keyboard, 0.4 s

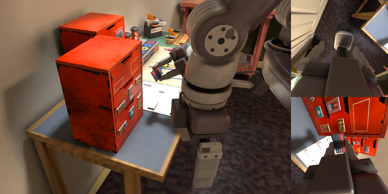R 47 386 726, -79 56 26, -51 -83 24, 37. L 86 320 289, 0 100 0, -6 0 100, 94. Base. Camera 591, 0 56 83, 100 1 0

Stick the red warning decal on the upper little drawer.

R> a18 r35 s29 i8 e2 j14 x10
